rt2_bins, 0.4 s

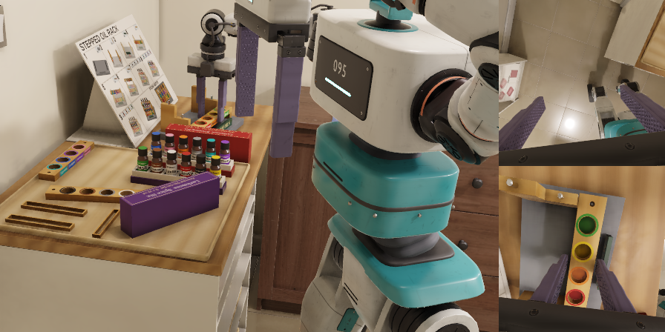R 191 -660 54, 0 0 -100, -78 62 0, 48. L 370 239 368, 0 0 -100, 0 -100 0, 128. Base. Camera 617 908 631, -30 -86 -41, -95 31 6

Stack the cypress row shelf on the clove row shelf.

0 158 139 171 129 128 130 136 128 128 128 128 128 128 0 128 128 128
